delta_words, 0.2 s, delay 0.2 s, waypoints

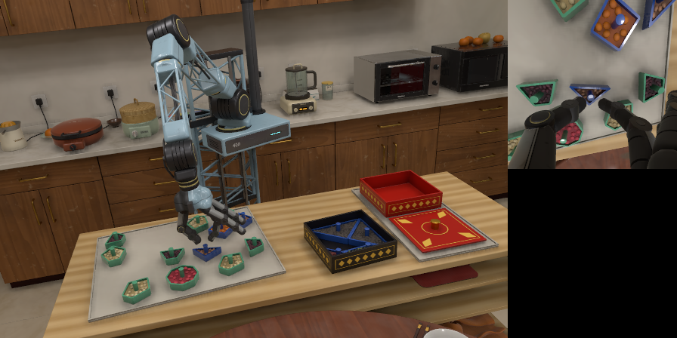R -218 699 1140, 10 99 0, 99 -10 2, 20, tips 0 -23 176, 30 124 157, 0 21 178, -30 124 157. Base. Camera 782, -3 39 92, 100 9 0

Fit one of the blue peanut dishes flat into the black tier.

R down 23 away 1 tipaway 0 close 1t500500500i500499501m500500500r500499501 B500500500
